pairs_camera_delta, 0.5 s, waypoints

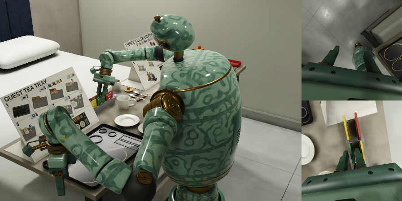R -263 -18 1941, -20 97 11, -85 -23 48, 20. L -262 247 1106, 0 90 44, -7 -44 90, 70. Base. Camera 903, 0 -90 -44

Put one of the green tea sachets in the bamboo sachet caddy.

R: position x=+0 y=-1 z=+0 rotation rx=+0.0 ry=-0.2 rz=+0.4 grip=-20 | L: position x=+0 y=+0 z=+0 | base forward=+0 left=+0 turn_left=+0.0
